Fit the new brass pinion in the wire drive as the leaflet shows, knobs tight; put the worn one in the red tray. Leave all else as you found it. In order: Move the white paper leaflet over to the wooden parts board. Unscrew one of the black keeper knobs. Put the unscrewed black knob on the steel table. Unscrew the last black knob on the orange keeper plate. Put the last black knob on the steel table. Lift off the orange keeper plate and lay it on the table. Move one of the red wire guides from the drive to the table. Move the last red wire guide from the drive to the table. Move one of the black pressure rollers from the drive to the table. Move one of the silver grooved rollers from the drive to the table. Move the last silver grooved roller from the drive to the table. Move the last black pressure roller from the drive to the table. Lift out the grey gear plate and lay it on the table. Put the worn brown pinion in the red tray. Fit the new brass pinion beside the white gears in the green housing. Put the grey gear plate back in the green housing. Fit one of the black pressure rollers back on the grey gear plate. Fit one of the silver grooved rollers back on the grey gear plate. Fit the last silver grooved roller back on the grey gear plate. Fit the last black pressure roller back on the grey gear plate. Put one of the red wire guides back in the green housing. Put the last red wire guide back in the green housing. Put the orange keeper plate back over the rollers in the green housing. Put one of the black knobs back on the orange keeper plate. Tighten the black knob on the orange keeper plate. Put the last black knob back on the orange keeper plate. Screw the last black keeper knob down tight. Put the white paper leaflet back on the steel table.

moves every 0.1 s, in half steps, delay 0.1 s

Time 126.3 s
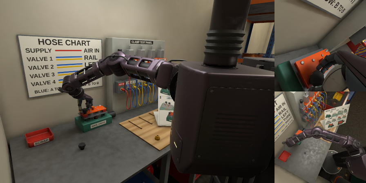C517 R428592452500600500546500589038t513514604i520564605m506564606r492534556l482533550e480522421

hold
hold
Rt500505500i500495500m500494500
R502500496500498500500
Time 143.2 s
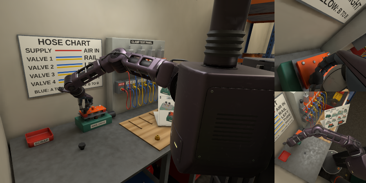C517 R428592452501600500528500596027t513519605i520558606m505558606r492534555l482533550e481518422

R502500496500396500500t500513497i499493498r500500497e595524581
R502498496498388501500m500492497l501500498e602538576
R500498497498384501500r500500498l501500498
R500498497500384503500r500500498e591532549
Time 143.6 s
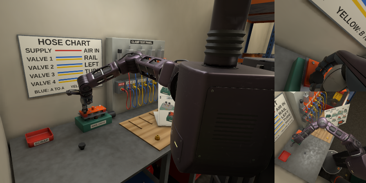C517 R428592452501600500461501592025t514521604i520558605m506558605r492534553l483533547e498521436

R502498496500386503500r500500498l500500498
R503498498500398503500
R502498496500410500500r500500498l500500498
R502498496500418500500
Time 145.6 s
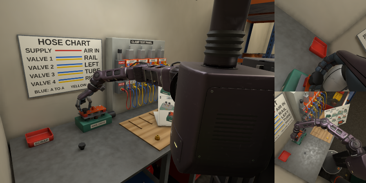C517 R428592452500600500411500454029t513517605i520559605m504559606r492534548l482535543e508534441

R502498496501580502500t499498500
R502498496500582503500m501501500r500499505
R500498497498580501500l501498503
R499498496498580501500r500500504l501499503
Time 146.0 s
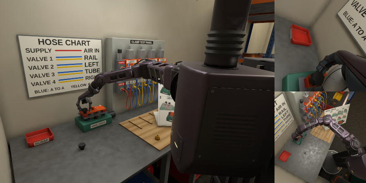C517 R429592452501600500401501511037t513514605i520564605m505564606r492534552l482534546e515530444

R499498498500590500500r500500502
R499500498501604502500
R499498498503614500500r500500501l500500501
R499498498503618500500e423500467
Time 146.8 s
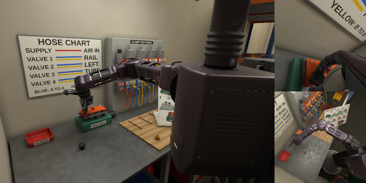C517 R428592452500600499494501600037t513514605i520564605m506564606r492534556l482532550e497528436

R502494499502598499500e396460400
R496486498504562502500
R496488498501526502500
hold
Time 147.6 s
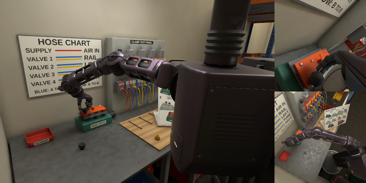C517 R428592452500600500548500588037t513515605i520564605m506564606r492534556l482532550e479521419

R502498499500494500500t500505500i500495500m500494500
R502498499500488500500t500505500i500495500m500499499
R502498499500480500500t500502499i500499500m500498499e509484508
R503500498500462500500t500508498i500497499m500496498r500500499l500501499
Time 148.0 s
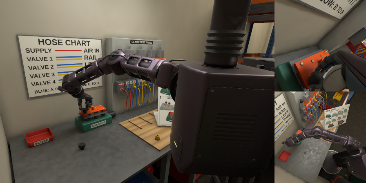C517 R428592452500600500542500591027t513519605i520559606m506559606r492534556l482532550e480520420

R503500498500440500500t501513497i500495499m500493498r500500497l500500498e551486549
R503500498500414500500t500514496i499494498m500492497e576504573
R503500498498396501500i499493499l501500498e598528584
R502498496498388501500r500500498l501501498e604536577
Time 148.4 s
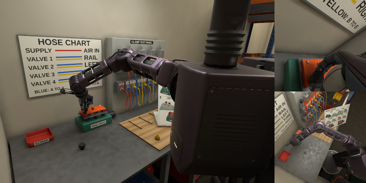C517 R428592452501600500507500600025t514521604i520558605m506558605r492534553l482533548e488518428

R502496499500386503500r500500498
R500498497500384503500i499493498r500500498l500500498e591530549
R500498497500386503500
R503498498500398500500t500513497m499492498r500500498l500500498
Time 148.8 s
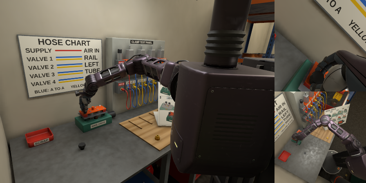C517 R428592452501600500428501570024t513521604i520558605m506558605r492534551l483533546e507524441

R502498499500410500500
R502498499498418501500
R502498499500422503500t501513497m500492498r500501498l500501499
R501498502500424503500
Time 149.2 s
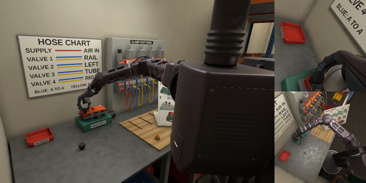C517 R428592452501600500401501516024t512521604i519558605m505558605r492534549l482533544e514526444

R500498500501420502500e478536491
R499498498500410500500
R500498497500404500500m500493498r499501499l500501499
R501498494498432501500
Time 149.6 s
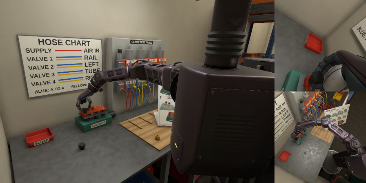C517 R428592452501600500408501460024t513521604i520558605m505558605r492535548l482534544e510531442

R501498494500468503500
R502498496500492500500
hold
hold
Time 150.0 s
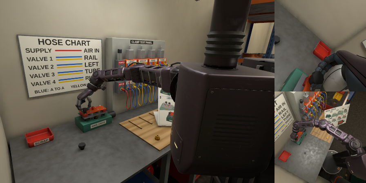C517 R428591452500600500419500441024t513521604i520558605m505558606r491535547l482535543e503534439

hold
R500496497
R500492497
R502488496
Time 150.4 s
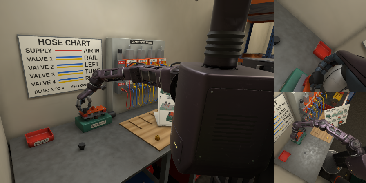C517 R428591452500600500419500441025t513520604i520558605m505558606r491535547l482535543e503534438

R502488496
R503490498
hold
hold
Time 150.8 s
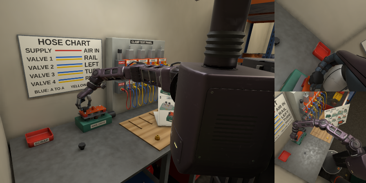C517 R428590452500600500419500441024t513521604i520558605m505558606r491535547l482535543e503533439

R500498497
hold
hold
R502486493t499511497i500496499m500494498r500501500
R502474489t499510498m500495498
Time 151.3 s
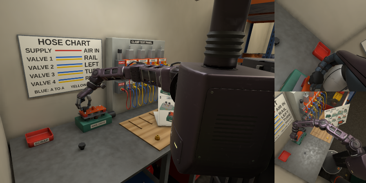C517 R428589452500600500419500441025t513521604i520558605m505558606r491535547l482535543e503533439

R502470469501498502500i500497499
R502478449500496500500t500509498
R501498427500494500500
R500520416500494500500m500495499
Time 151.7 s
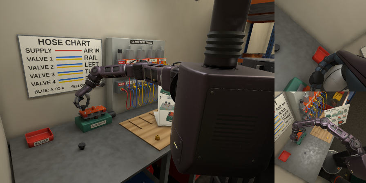C517 R428585445500600500420500440025t512520604i520558605m505558605r491536547l482535543e507531441

R500550416500492500500t501508499
R500572423498492501500
R500586440498492501500l500500501
R499586456500492500500
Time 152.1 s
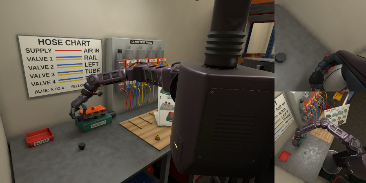C517 R428596430500600500424500436025t512520605i520558605m505558606r491536547l482535543e508534441

R501580474500494500500
R501568484500496500500
R502552493
R502538496500498500500
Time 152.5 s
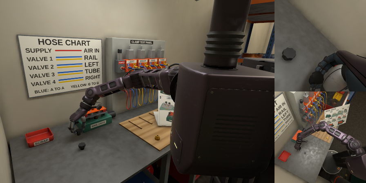C517 R428610426500600500426500433025t513520605i520558605m505558606r491536547l482535544e504541438

R502526499
R502520499
R502510499501500502500
Rt500508498i499497500m500496499r500500501
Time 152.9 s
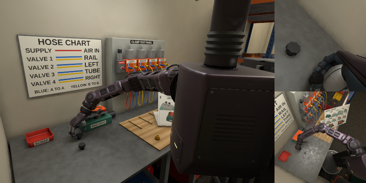C517 R428617425500600500427500432025t513520605i520558605m505558606r491536547l482535544e503545436

hold
hold
R500500497
hold
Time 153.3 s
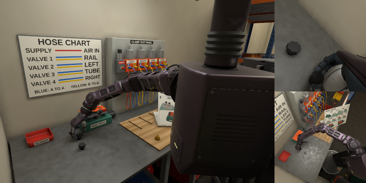C517 R428617425500600500427500432025t513520605i520558605m505558606r491536548l482535544e503545436

R500500497
hold
hold
R502502499500498500500t500504499i500498499m500498499
Rt500501500i500499500m500499500
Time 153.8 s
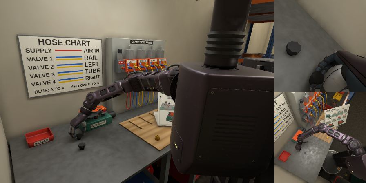C517 R428617425500600500427500432025t513520605i520558605m505558606r491536548l482535544e503545436

Rt500498500i500502500m500502500
R500498497t500496500i500504500m500504500
R500486497t500493500i500507500m500508500r500500501l500500501e497488502
R500474497t500495500r500500503l500499503
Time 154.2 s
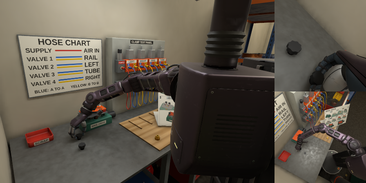C517 R428617425500600500427500432031t513517605i520561605m505561606r491536548l482535544e503545436

R502476499m500503500r500498505
Ri500501500r500499503l501498504
Rl500499502
Rr500500502
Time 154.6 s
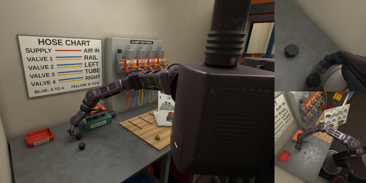C517 R428614425500600500427500432040t513513605i520565605m505566606r492535552l482534547e503542437

Rl500500501
hold
Rr500500501l501500501
R502498499
Rr500499501
Rl500500501
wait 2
R503502498500504500500t500505500i500495500m500494500
R502502499500512500500
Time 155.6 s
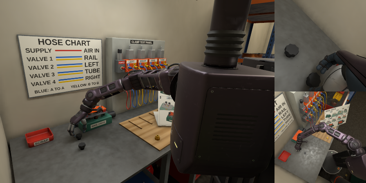C517 R428614426500600500427500432039t513513605i520565605m505565606r492534555l482533550e503542437

R503484500500522500500t500505500i500495500m500494500
R501458504500532500500t500501500i500499500m500498499
R504430515500550500500t500506499i500497500m500497499r500500499l501500499
R509414528500566500500t500502500i500498500m500500499r500500501l500499500
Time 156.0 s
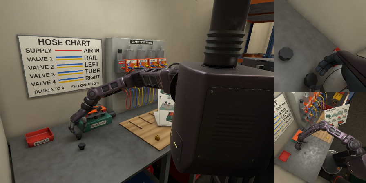C517 R428609427500600500416500445029t513518605i520560605m505559605r492534555l482533550e506540439

R512408546500580500500t500504499m500498499r500500499
R514414559500590500500t500499500m500501500r500500501
R516434578500596500500
R516454592500594500500m500501501
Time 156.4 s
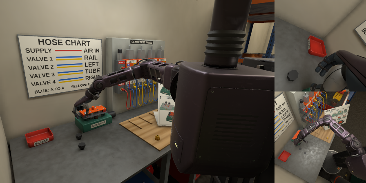C517 R430592437500600500400500497025t513521604i520558605m505558605r492534555l482532550e516530444

R518476601500590500500
R518490601500584500500e500492503
R518502591500570500500
R514508576503554500500
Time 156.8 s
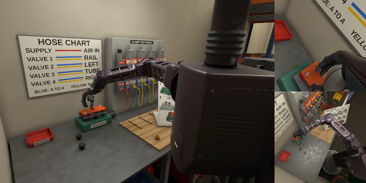C517 R434588456500600499415500553026t513520604i520558605m505559605r492534556l482532550e520528445

R511520552502538499500
R507528532502524499500
R504530515
R502524503
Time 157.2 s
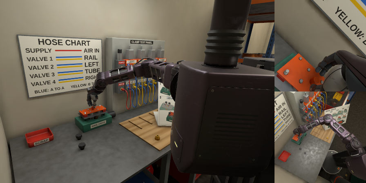C517 R435592466500600500430500572026t513520604i520558605m505559605r492534556l482532550e517528445

hold
R500504497
R500500497
hold
hold
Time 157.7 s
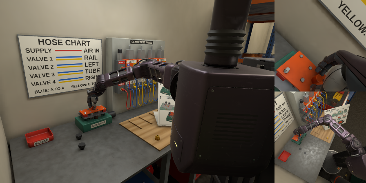C517 R435595467500600500430500572026t513520604i520558605m505559605r492534556l482532550e516529444

Rt500504500i500495500m500495500
R502498499
Ri500495500m500495500
Rt500504500i500495500m500495500
Ri500495500m500495500
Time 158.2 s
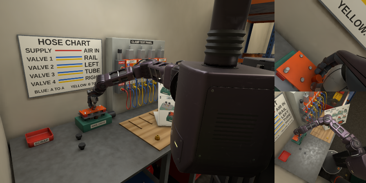C517 R435595467500600500430500572017t513524604i520553605m505554605r492534556l482532550e516529444

Rt500503500i500495500m500495500
Rt500504500i500494500m500494500
Rt500499500m500499500
Rt500504499i499498499m500498499r500500499
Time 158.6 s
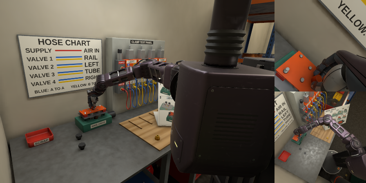C517 R435595467500600500430500572011t513525604i520549606m505549606r492534556l482532550e516529444

Rt501510497i499497498m500496497r500500498l501501498
Rt501513496i499496497m500495497r500500497
Rt501510497i499496498m500496498
R500492497i499495498m500495498r500500498l501500498
R500480497t500509498r500500498
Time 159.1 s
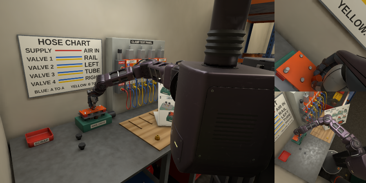C517 R435595467500600500430500572009t513527604i520548605m505549605r492534553l482533548e516529444

R500468497r500500498l500500498
R502462496t500510498r500500498l500500498
R502462486500496500500t501511497m499494498r500500498
R502470469500490500500t501513496i499494498m499493497r500500498l500500498
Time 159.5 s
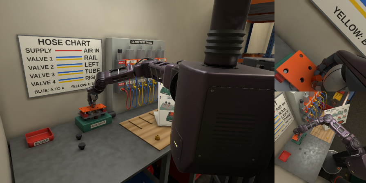C517 R435590467500600500430500572009t513526604i520548605m506549605r492534551l482533546e517528445

R500478443500480500500r500500498
R500486416500468500500r500501498l500501498
R500492396500456500500
R500498383500448500500
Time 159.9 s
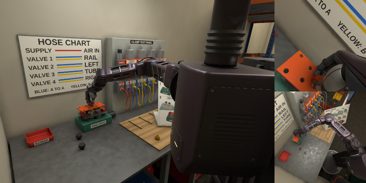C517 R435586459500600500424500565009t513527604i520548605m505549606r492533549l482533544e520527445

R499502378500442500500
R497506375499436498500r500501499l500501499e493496500
R497514375497432500500e484496499
R498524377497430500500e474498495
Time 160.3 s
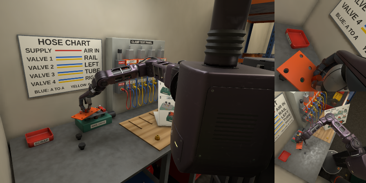C517 R435586434500600501404500529008t513527604i520547605m505549606r492534548l482534543e521528446

R499534378498430501500
R499538381500432500500r499501499
R499542381500434500500
R499542381499434498500
